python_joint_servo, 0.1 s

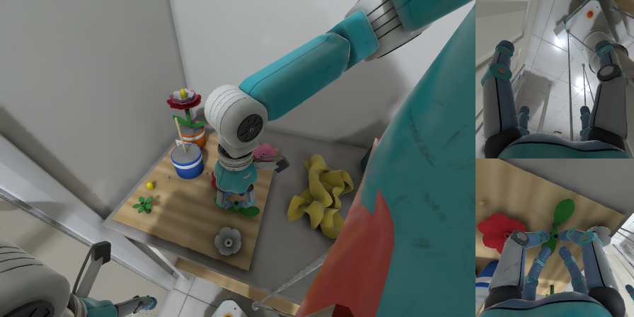R joints 34 48 -76 116 44 -76 -13, 280 -217 73, 1 0 -100, 0 100 0, 23, tips 0 -19 123, 18 0 123, 0 18 123, -18 0 123. L joints 20 11 -62 102 21 -110 164, 247 83 73, -3 18 -98, 8 -98 -18, 126, tips 0 73 123, 73 0 123, 0 -73 123, -73 0 123. Torso joints 612. Base. Head -48 46. Camera 130 -59 427, 47 -51 -72, -74 -67 0
right.servo_j([0.598, 0.843, -1.331, 2.020, 0.768, -1.326, -0.229])
right.gripper.move(0.023)
right.move_thumb(0.000, -0.019, 0.123)
right.move_index(0.018, 0.000, 0.123)
right.move_middle(0.000, 0.018, 0.123)
right.move_ring(-0.018, 0.000, 0.123)
left.servo_j([0.348, 0.199, -1.076, 1.777, 0.365, -1.920, 2.863])
left.gripper.move(0.126)
left.move_thumb(0.000, 0.073, 0.123)
left.move_index(0.073, 0.000, 0.123)
left.move_middle(0.000, -0.073, 0.123)
left.move_ring(-0.073, 0.000, 0.123)
torso.move(0.612)
base.move(0.000, 0.000, 0.000)
head.move(-0.830, 0.807)

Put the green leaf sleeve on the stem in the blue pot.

right.servo_j([0.576, 0.821, -1.347, 1.965, 0.738, -1.289, -0.243])
